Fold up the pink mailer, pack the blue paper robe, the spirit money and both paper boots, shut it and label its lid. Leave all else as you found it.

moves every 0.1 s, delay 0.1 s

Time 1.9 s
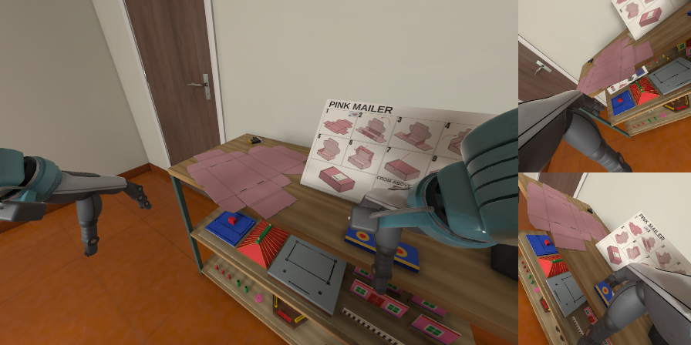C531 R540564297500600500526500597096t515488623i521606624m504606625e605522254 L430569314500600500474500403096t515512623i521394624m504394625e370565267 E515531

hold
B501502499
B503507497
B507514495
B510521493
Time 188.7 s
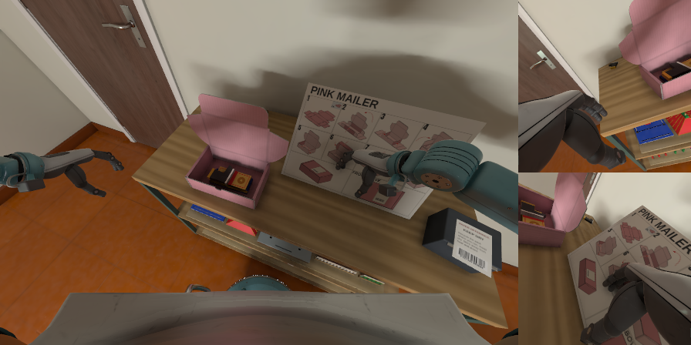C556 R563613318491600498474500596082t515498624i521595626m504595625e626569244 L394607315521598498491500400068t515495624i521411625m504411625e367568221 E500556

R500475499e496485497 L500475499e504488500
R500476500e496485497 L500476500500500500500e503486502
R500481501e496486497 L500480501e503485502
R500489500e495490497 L500488500e503489501
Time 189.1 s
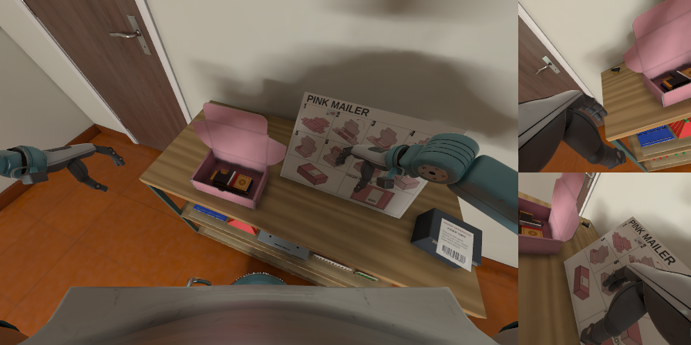C556 R563613322491600498474500597082t515498624i521595626m504596625e624572247 L394607319521598499491501400068t515495624i521411625m504411625e369572226 E500556

Re497497498 L500497500499500500500e503497501
hold
hold
hold
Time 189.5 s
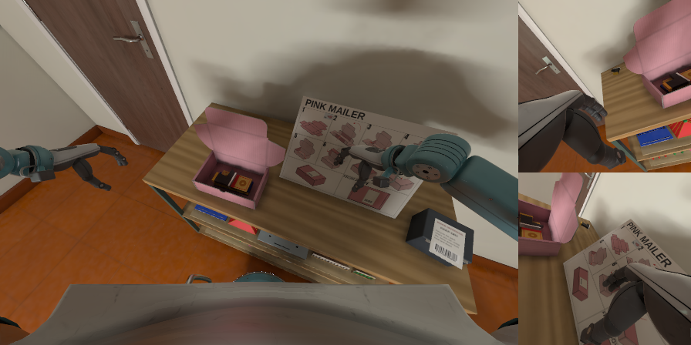C556 R563614323491600498474500597082t515498624i521595626m504596625e623573247 L394608320521598498491500400068t515495624i521411625m504411625e370574227 E500556

hold
hold
B500503496
B500510487
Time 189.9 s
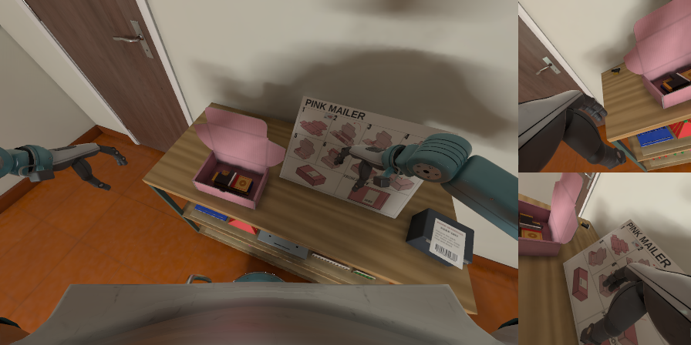C556 R563614323491600498474500597082t515498624i521595626m504596625e623573247 L394608320521598498491500400068t515495624i521411625m504411625e370574227 E500556

B499519476
B500527465
B500535455
B501542447
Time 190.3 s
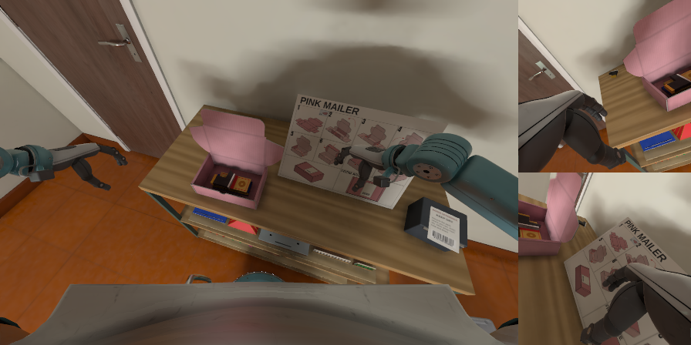C556 R563614323491600498474500597082t515498624i521595626m504596625e624573250 L394608320521598498491500400068t515495624i521411625m504411625e371574225 E500556

B501547440
B502551433
B502555428
B503558426
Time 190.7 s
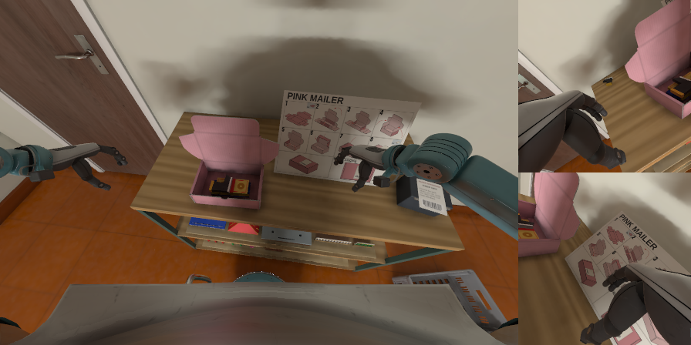C556 R563614323491600498474500597082t515498624i521595626m504596625e623573247 L394608320521598498491500400068t515495624i521411625m504411625e370574227 E500556

B503559424
B503559424
B502558425
B502555429
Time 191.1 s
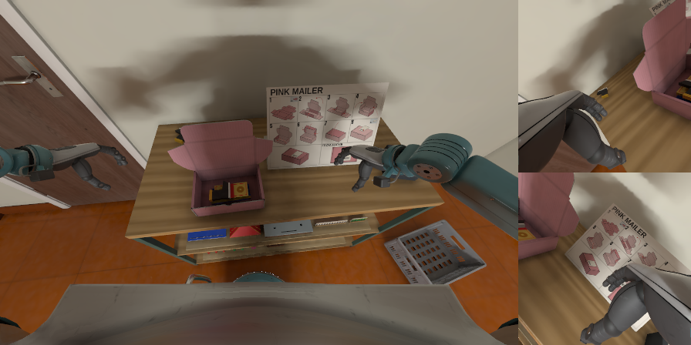C556 R563614323491600498474500597082t515498624i521595626m504596625e625573251 L394608320521598498491500400068t515495624i521411625m504411625e373574224 E500556

B502551434
B502546440
B501541446
B500534455
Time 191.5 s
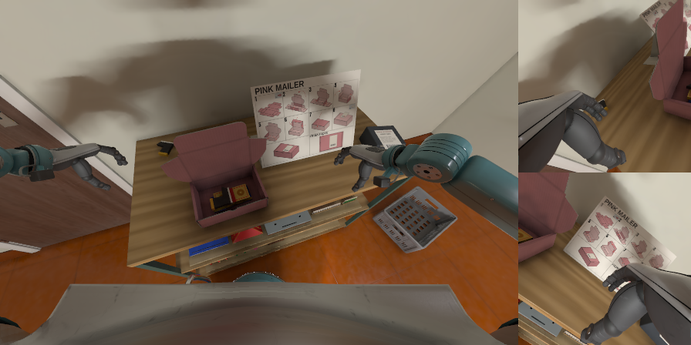C556 R563614323491600498474500597082t515498624i521595626m504596625e625573250 L395608320521598498491500400068t515495624i521411625m504411625e372574225 E500556

B500527465
B500519475
B500511486
hold
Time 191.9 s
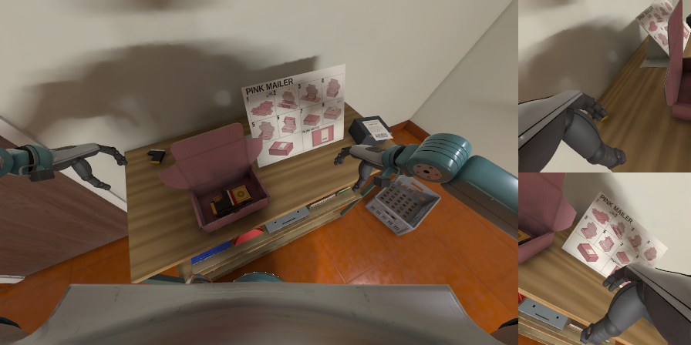C556 R563614323491600498474500597082t515498624i521595626m504596625e624573248 L395608320521598498491500400068t515495624i521411625m504411625e371574226 E500556

hold
L500500512500500501500t500502500i500498500m500498500 B500500500
L499500525500500502500t500508500i500493500m500493500
L497500531500499503500t500513500i500488500m500487500
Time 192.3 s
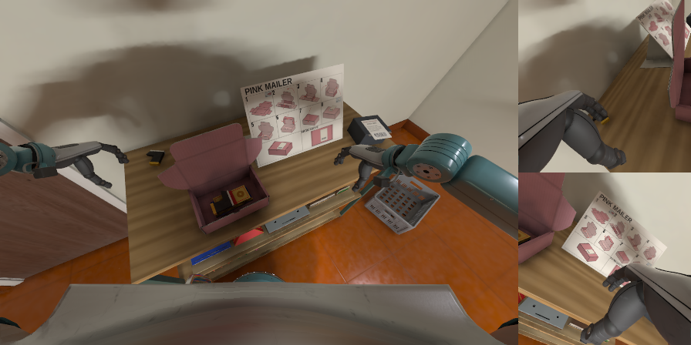C556 R563614323491600498474500597082t515498624i521595626m504596625e623573248 L394608324520598498491500400071t515496625i521410625m504410625e369573229 E500556

L498499530501499503500t500513499i500490500m500487500
L499499529501500503500
L499500530501500503500i500496499
L499500531
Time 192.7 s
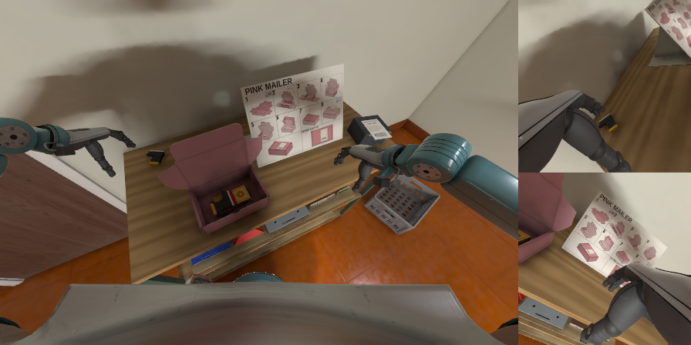C556 R563614323491600498474500597082t515498624i521595626m504596625e623573247 L393608336516599498491499400096t515510624i521398625m504396625e369571242 E500556

L499500530501499502500
L499504528501499503500
L498509527500500504500
L499516525500500504500
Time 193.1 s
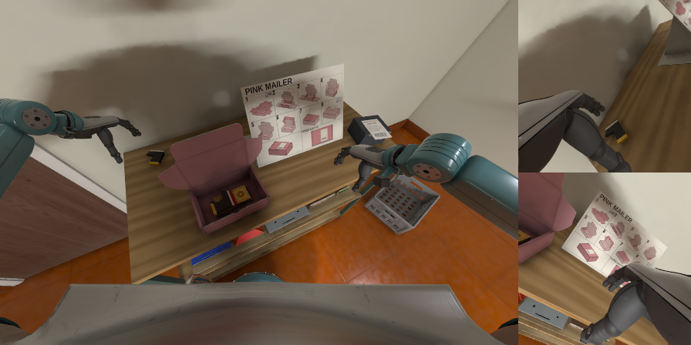C556 R563614323491600498474500597082t515498624i521595626m504596625e623573247 L393610350512599498492499400096t515510624i521396624m504396625e375575257 E500556

L499523522501499504500
L499532520501499504500
L499537518501499504500
L500541517501500504500
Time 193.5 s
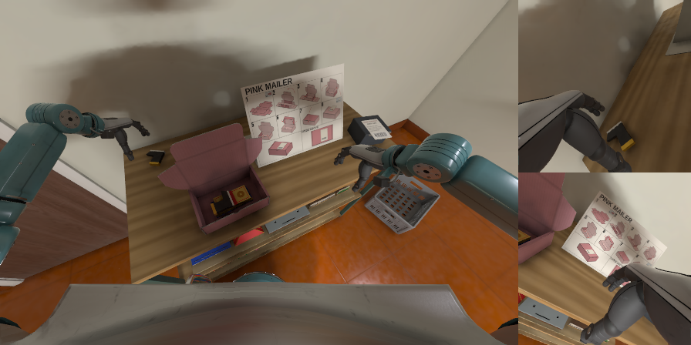C556 R563614323491600498474500597082t515498624i521595626m504596625e623573247 L392623359507600499493499400096t515510624i521396624m504396625e382580264 E500556

L500542517501500504500
L500542517501499504500
L500539516501499504500
L500525510501500503500
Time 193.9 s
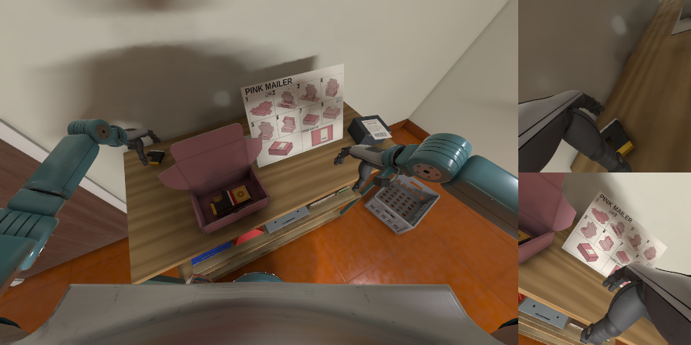C556 R563614323491600498474500597082t515498624i521595626m504596625e623573247 L392640366501600499493499400096t515510624i521396624m504396625e391585271 E500556

hold
hold
hold
hold
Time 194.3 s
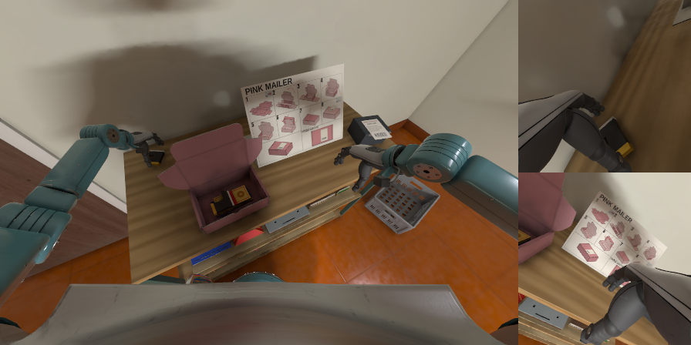C556 R563614323491600498474500597082t515498624i521595626m504596625e623573247 L392642367500600500493500400096t515510624i521396624m504396625e393585272 E500556

hold
hold
L499500500
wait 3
L499506500t500492501i500509501m500506500
L499513500t500487501i500515501m500511500
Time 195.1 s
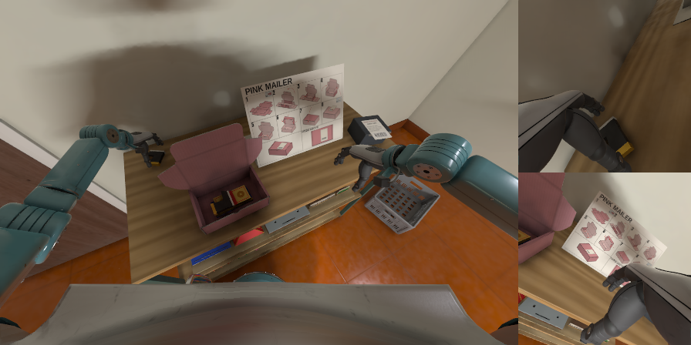C556 R563614323491600498474500597082t515498624i521595626m504596625e623573247 L392642367500600500493500400096t515510624i521396625m504396625e392585272 E500556

L500516500t500487500i500513500m500512500
L500515500t500490500i500511500m500512500
L500509500t500491500i500505500m500511500
Lt500499500i500501500m500505500
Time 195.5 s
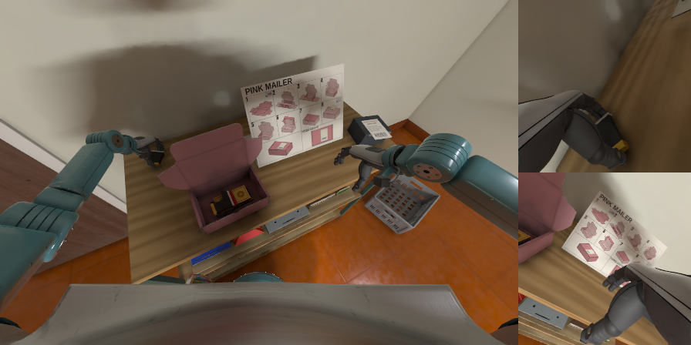C556 R563614323491600498474500597082t515498624i521595626m504596625e623573247 L391648367500600500493500400068t515496625i521412625m504412625e395586273 E500556

Lt500495500i500502500m500499500
Lt500488500i500506500m500501500
L500501499500501500500t500482499i500510500m500504499
Lt501482499i500511500
Li500512500m500506500
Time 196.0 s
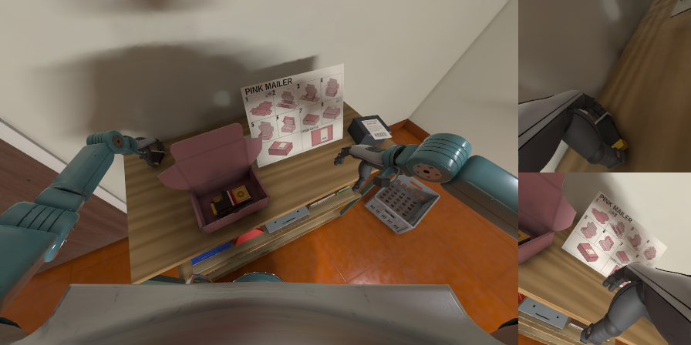C556 R563614323491600498474500597082t515498624i521595626m504596625e623573247 L391649367500600500492500400066t515493624i521413625m504412625e395586273 E500556

Lm500506500
L500494500
L500481500
L500468501
L499460500
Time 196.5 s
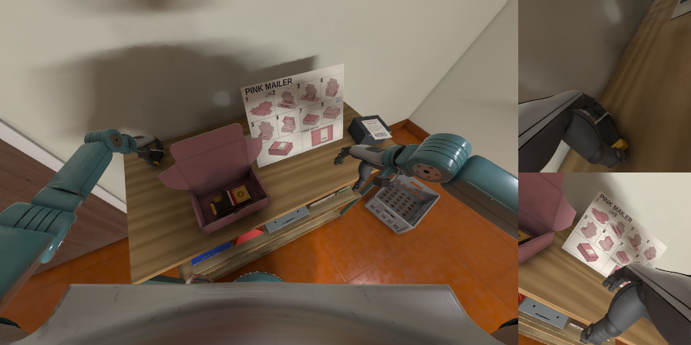C556 R563614323491600498474500597082t515498624i521595626m504596625e623573247 L392645367500600500492500400066t515493624i521413625m504412625e393586272 E500556

L500456500
L500453500
L500462500
L500481500
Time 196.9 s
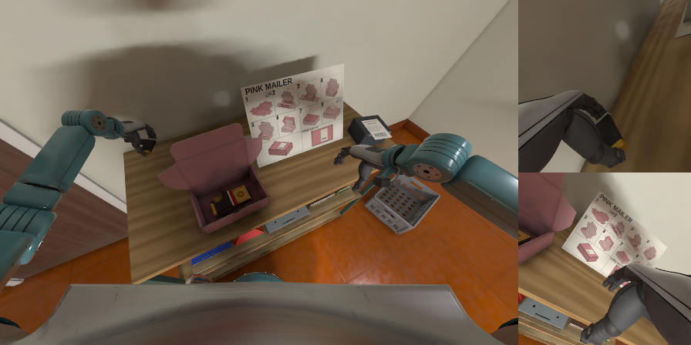C556 R563614323491600498474500597082t515498624i521595626m504596625e623573247 L392627367500600500492500400066t515493624i521413625m504412625e388581271 E500556

hold
hold
hold
B500500501
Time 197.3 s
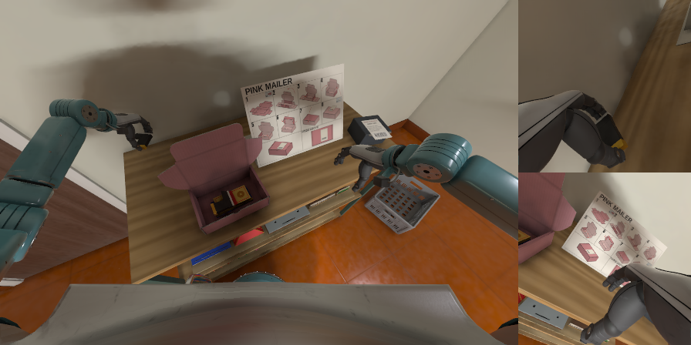C556 R563614323491600498474500597082t515498624i521595626m504596625e623573247 L391622367500600500492500400066t515493624i521413625m504412625e387580272 E500556

B500497508
B500493522
B501487538
B502483551
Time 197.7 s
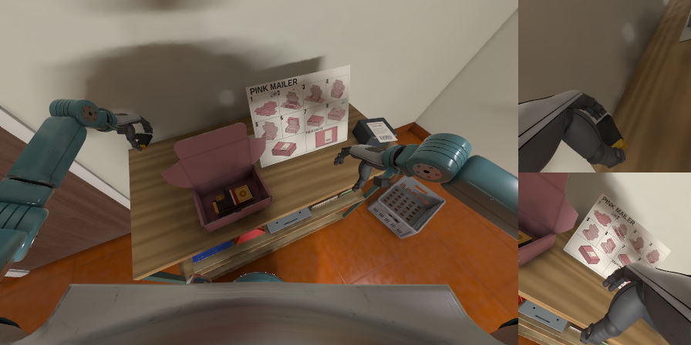C556 R563614323491600498474500597082t515498624i521595626m504596625e623573245 L392622367500600500492500400066t515493624i521413625m504412625e387580273 E500556

B502480561
B502478566
B502478567
B502479565
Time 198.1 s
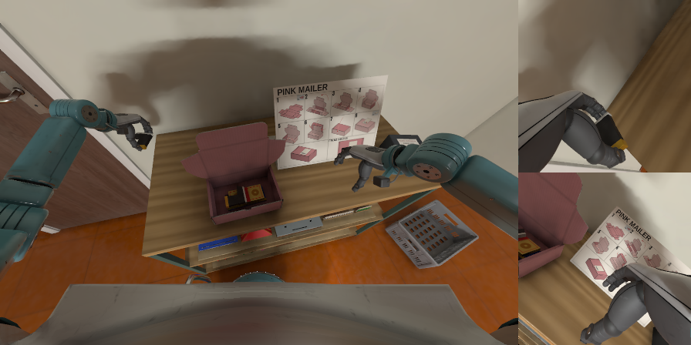C556 R563614323491600498474500597082t515498624i521595626m504596625e623573247 L391622367500600500492500400066t515493624i521413625m504412625e387580272 E500556

B502481558
B501484548
B501489534
B501494519
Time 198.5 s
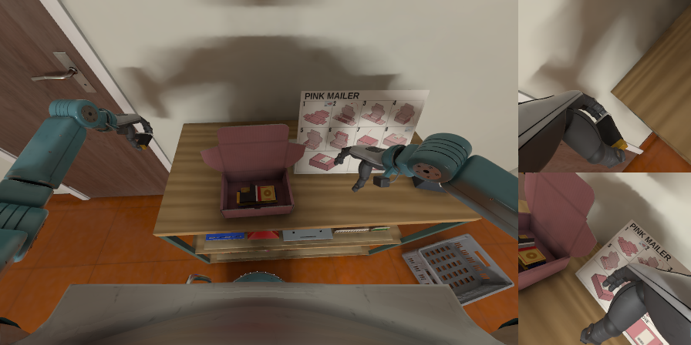C556 R563614323491600498474500597082t515498624i521595626m504596625e623573246 L391622367500600500492500400066t515493624i521413625m504412625e387580273 E500556

hold
hold
hold
hold
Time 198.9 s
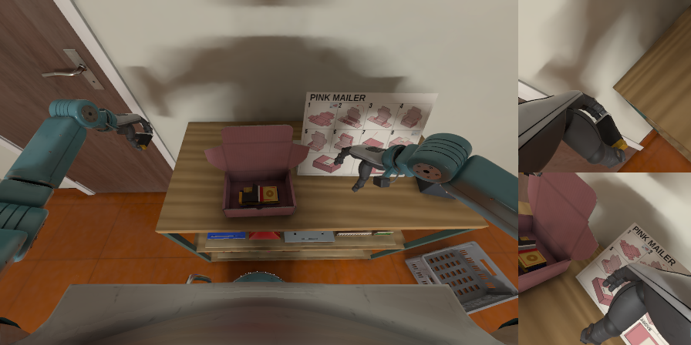C556 R563614323491600498474500597082t515498624i521595626m504596625e623573247 L391622367500600500492500400066t515493624i521413625m504412625e387580272 E500556

hold
L517500485
L533500470500499500500
L540501462
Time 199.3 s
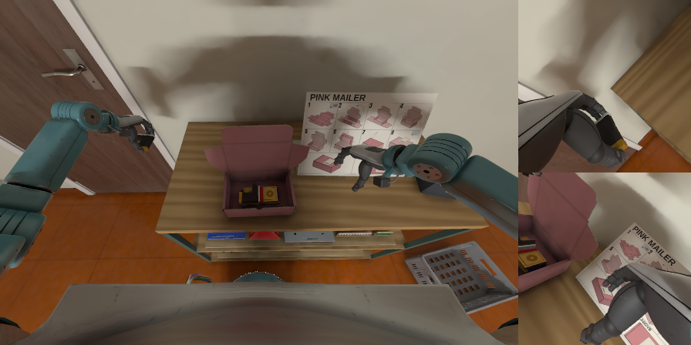C556 R563614323491600498474500597082t515498624i521595626m504596625e623573247 L396622363500600500492500400066t515493624i521413625m504412625e386581269 E500556

L541501462
L541503463
L541503463499499500500
L541503463
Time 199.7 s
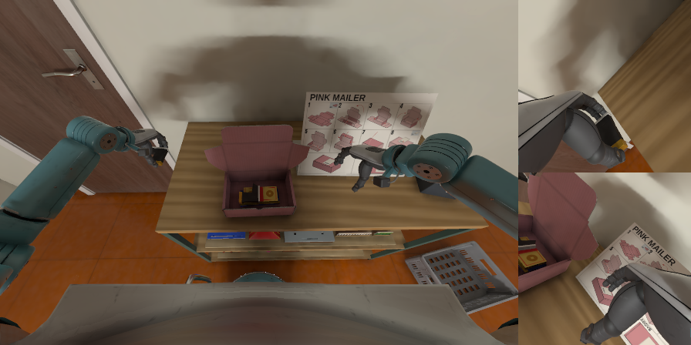C556 R563614323491600498474500597082t515498624i521595626m504596625e623573247 L413623347500600500493500400066t515493624i521413625m504412625e383585258 E500556

L541503463499499499500
L541503463
L541503464500499500500
L542503466
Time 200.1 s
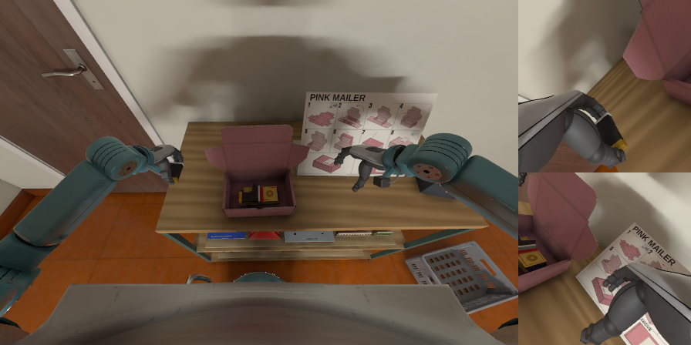C556 R563614323491600498474500597082t515498624i521595626m504596625e623573247 L431624331500600500495500400066t515493624i521413625m504412625e385591251 E500556

L543503470
L545502476499499500500
L547502483
L550501491
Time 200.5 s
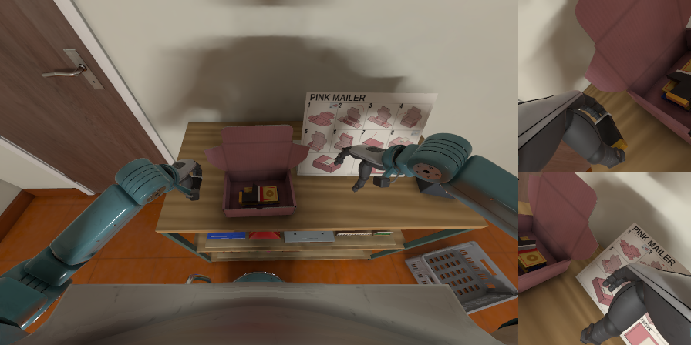C556 R563614323491600498474500597082t515498624i521595626m504596625e623573247 L449625319500600500497500400066t515493624i521413625m504412625e393599249 E500556

L553500497
L554500501500499499500
L555500502
L555500502500499500500e547505520
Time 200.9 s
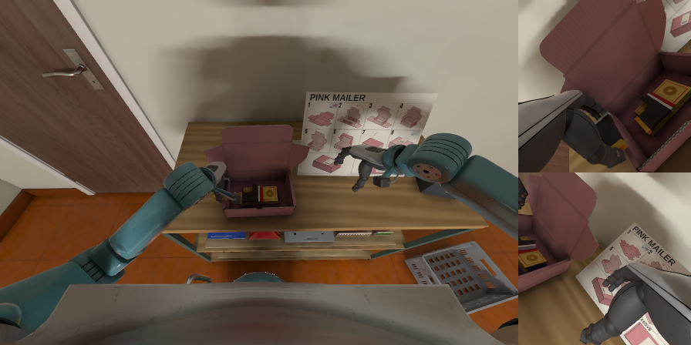C556 R563614323491600498474500597082t515498624i521595626m504596625e623573247 L472625318500600500498500400066t515493624i521413625m504412625e412606256 E500556

L555500502
L554500503
L554500502
L554500502500499499500e546493513
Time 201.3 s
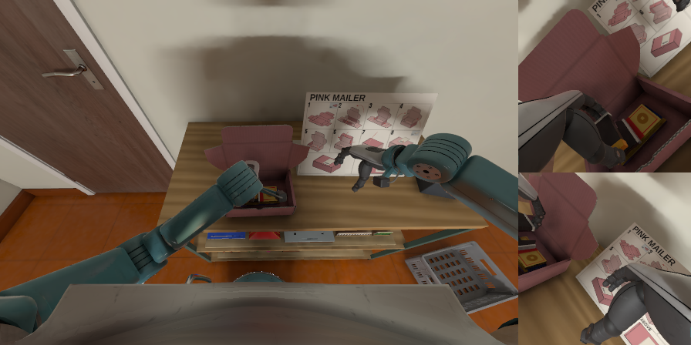C556 R563614323491600498474500597082t515498624i521595626m504596625e623573247 L495625319500600500498500400066t515493624i521413625m504412625e433608264 E500556

L551500502e538488518
L532499502e521489515
L511499500
hold
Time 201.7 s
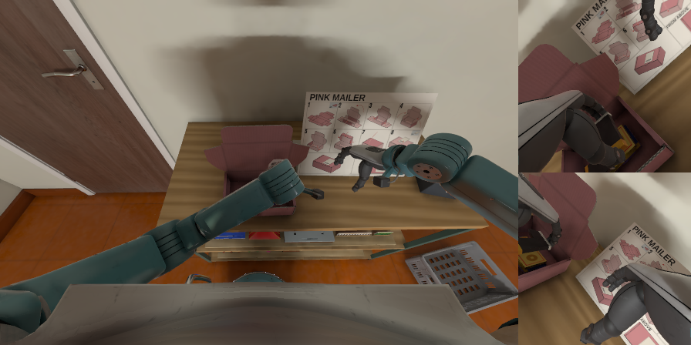C556 R563614323491600498474500597082t515498624i521595626m504596625e623573247 L512625320500600500500500400066t515493624i521413625m504412625e448604270 E500556

hold
L500500501500500500500
hold
L500500500
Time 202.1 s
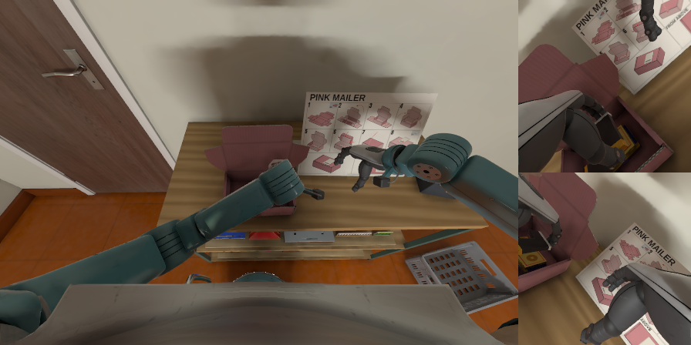C556 R563614323491600498474500597082t515498624i521595626m504596625e623573247 L512625320500600500500500400066t515493624i521413625m504412625e448604270 E500556

L501508503500499500500e498498504
L503522510500496500500e495495509
L502531512500496500500e493493512
L501533507e493498506
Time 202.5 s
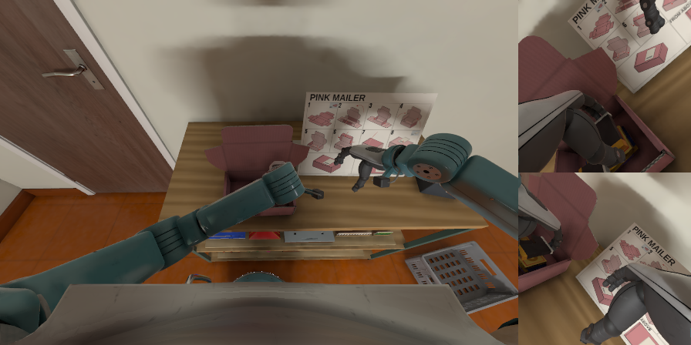C556 R563614323491600498474500597082t515498624i521595626m504596625e623573247 L513633323500600500503500400066t515493624i521413625m504412625e447602273 E500556

L500528502e495502499
L500520500
L500511500
hold
